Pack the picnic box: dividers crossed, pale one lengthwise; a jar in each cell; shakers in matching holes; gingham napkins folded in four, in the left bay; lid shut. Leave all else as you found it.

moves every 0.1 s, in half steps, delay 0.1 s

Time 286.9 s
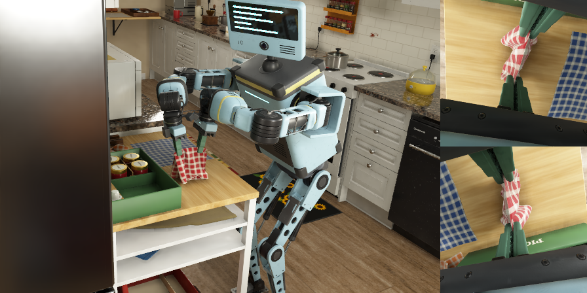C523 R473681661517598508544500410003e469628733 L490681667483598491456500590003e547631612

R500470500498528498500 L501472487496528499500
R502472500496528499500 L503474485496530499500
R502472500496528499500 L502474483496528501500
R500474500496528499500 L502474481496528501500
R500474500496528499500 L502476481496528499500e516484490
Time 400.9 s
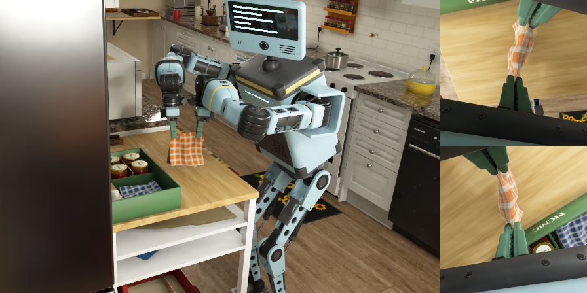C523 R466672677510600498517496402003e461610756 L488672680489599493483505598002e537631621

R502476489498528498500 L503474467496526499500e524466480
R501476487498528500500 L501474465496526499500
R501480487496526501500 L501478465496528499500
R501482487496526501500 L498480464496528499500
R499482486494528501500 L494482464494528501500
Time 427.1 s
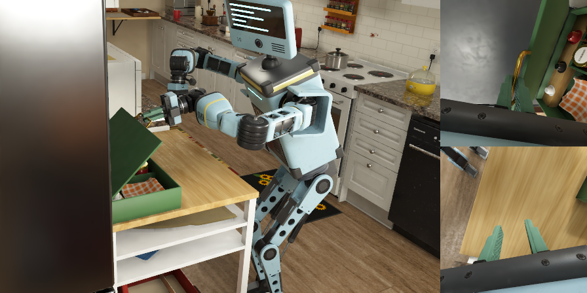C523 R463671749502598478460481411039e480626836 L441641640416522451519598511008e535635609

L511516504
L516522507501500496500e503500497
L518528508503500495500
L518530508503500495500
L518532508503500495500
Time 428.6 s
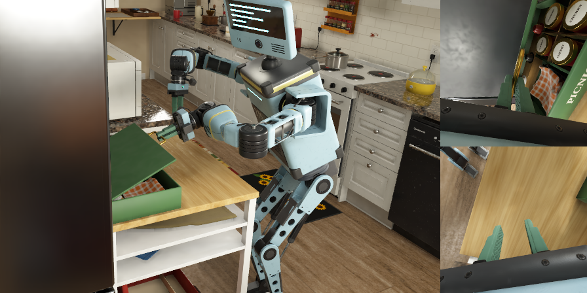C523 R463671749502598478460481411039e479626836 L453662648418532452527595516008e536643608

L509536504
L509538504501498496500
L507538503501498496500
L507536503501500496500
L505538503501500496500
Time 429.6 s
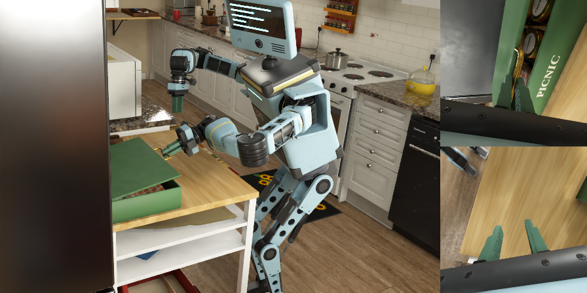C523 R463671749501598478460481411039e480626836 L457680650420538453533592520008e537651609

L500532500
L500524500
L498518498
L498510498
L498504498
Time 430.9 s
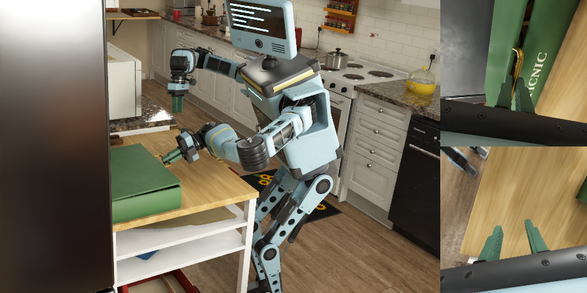C523 R463671749501598478460481411039e480626836 L458688651421540453534592521008e537655610

L496506499
L496506499
L496506499
L496506499
L496506499
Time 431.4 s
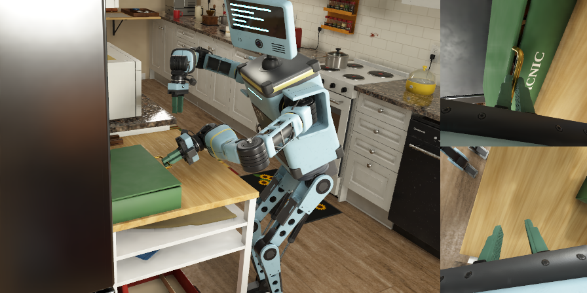C523 R463671749501598478460481411039e480626836 L458689651421540453535591521008e537656610

L496506499
L496506499
L496506499
L494506499
L494506499
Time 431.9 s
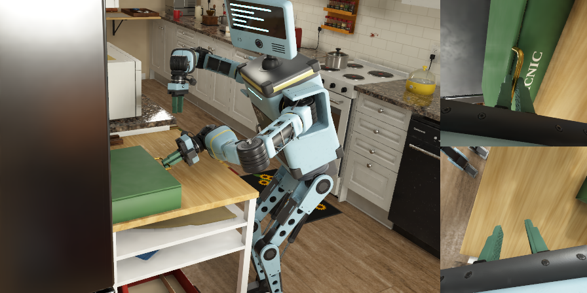C523 R463671749501598478460481411039e480626836 L458691651421540453535591521008e537656610

L498500500500500500500
hold
hold
hold
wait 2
L496500499500500498520
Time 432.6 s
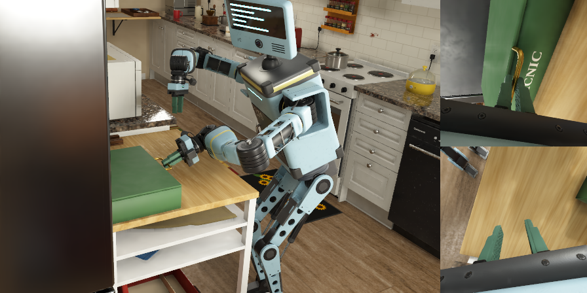C523 R463671749501598478460481411039e480626836 L458691651421540453535591521008e537657610

hold
hold
L498502502
hold
hold
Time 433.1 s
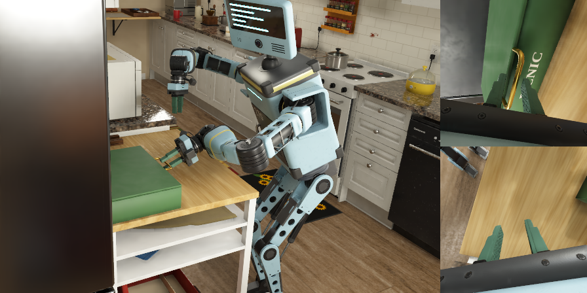C523 R463671749502598478460481411039e480626836 L457691651422541453535591521028e537656610

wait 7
L500502500
hold
hold
hold
L504498501
L507496503
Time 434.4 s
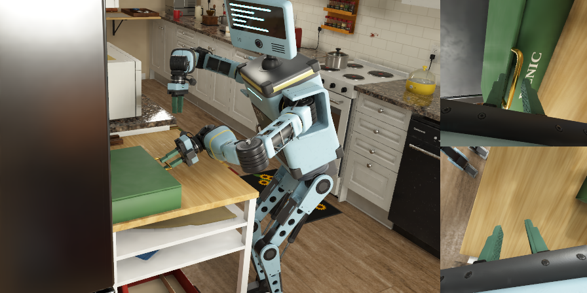C523 R463671749501598478460481411039e480626836 L458691651422541453535591521028e537657610

L514492507
L521488510
L527484512
L532478514500500500505
L531476510502500498500
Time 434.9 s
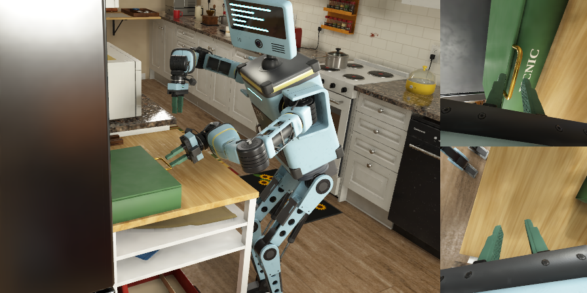C523 R463671749502598478460481411039e480626836 L462689653422541453535591521028e538656610

L527474500505500493506
L523474493507500486500
L523472491509500484506
L522470489511500483500
L524466489510500481505e517464482
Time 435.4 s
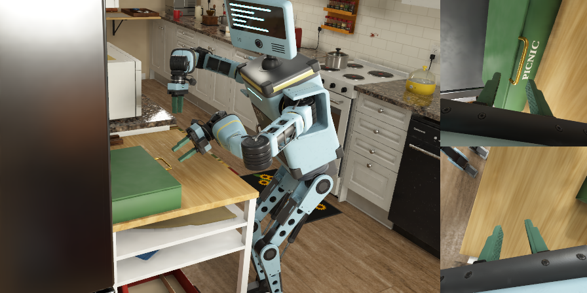C523 R463671749502598478460481411039e480626836 L470680653426552456545586526045e540652607

L524466489510500481500
L524466489511500483506
L524468487508500482500
L524466489508500482503
L520470489509500486500
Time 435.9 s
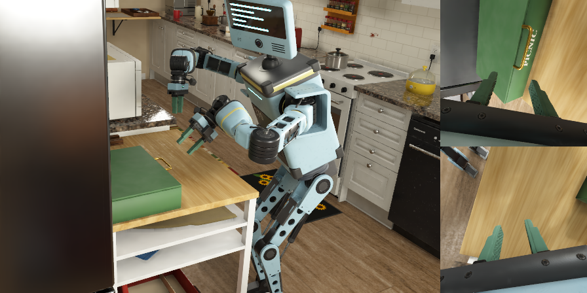C523 R463671749502598478460481411039e480626836 L477671650437567462558574534059e545644603

L517478492508500488500
L509486496
L505492497501500496500
hold
hold
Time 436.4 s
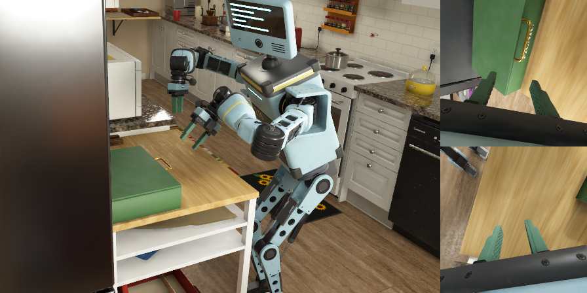C523 R463671749502598478460481411039e480626836 L480666648442574466564567537059e547640601

hold
hold
hold
hold
hold
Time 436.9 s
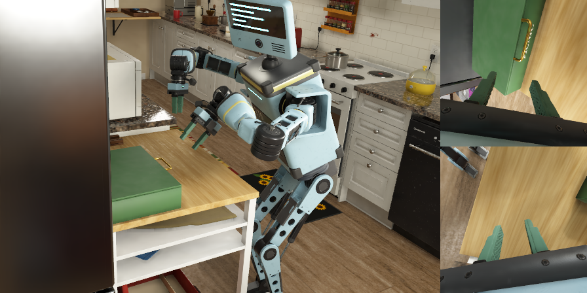C523 R463671749501598478460481411039e480626836 L480666648442574465564567537059e547640601

hold
hold
hold
hold
hold
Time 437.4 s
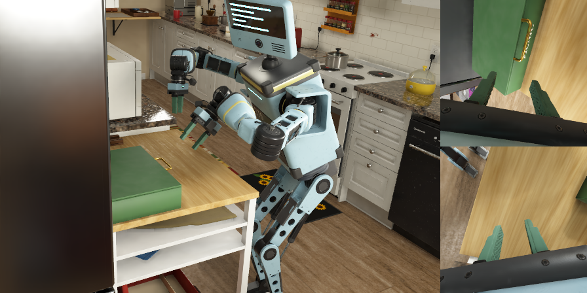C523 R463671749501598478460481411039e480626836 L480666648442574465564567537059e547640601

done
